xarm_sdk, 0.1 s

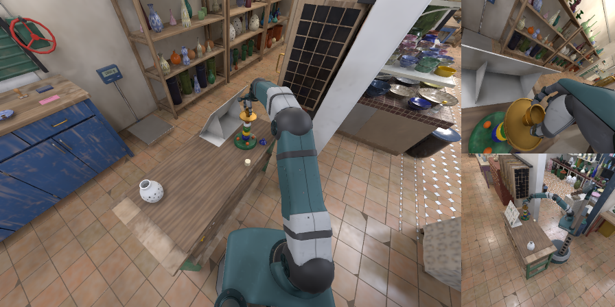R 787 172 288, 0 0 -100, 98 21 0, 18, tips 2 23 124, 26 68 125, 6 44 70. Base. Head 7 52. Camera 14 183 846, 62 7 -79, 12 -99 0
arm.set_servo_cartesian([787.0, 172.4, 288.4, 179.9, 0.1, 102.2])
arm.set_gripper_position(163)
arm.move_thumb(2.0, 22.6, 124.2)
arm.move_index(26.0, 67.6, 124.6)
arm.move_middle(6.3, 44.4, 69.6)
base.move(0.0, 0.0, 0.0)
head.move(6.8, 51.7)

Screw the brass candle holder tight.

arm.set_servo_cartesian([788.8, 168.1, 289.1, 179.8, -0.1, 101.9])
arm.set_gripper_position(199)
arm.move_thumb(4.4, 19.1, 124.2)
arm.move_index(24.9, 74.1, 124.6)
arm.move_middle(6.2, 44.4, 69.8)
